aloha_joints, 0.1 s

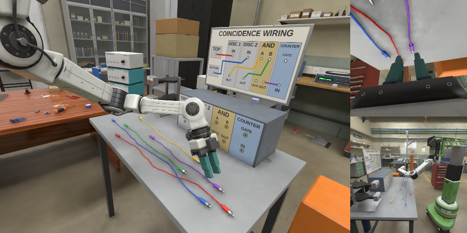R joints -13 54 84 88 -74 -69 40, 664 -401 62, -18 -49 -85, 95 -33 -1, 29. Torso joints 505. Base. Camera 186 -531 457, 79 48 -39, 54 -84 5
[-0.225, 0.946, 1.473, 1.544, -1.289, -1.200, 0.690, 0.30, 0.505, 0.000, 0.000, 0.000]

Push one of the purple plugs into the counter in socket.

[-0.192, 0.930, 1.460, 1.502, -1.270, -1.166, 0.695, 0.30, 0.505, 0.000, 0.000, 0.000]
